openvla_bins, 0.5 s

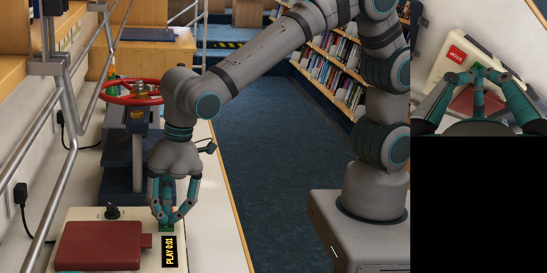R -81 169 1149, -14 93 34, 21 36 -91, 0, tips 0 -9 179, 9 5 179, -8 5 180. Camera 663, 4 -94 -35

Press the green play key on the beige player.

129 117 123 128 128 128 0 128 127 128 129 128 128 127 128 128
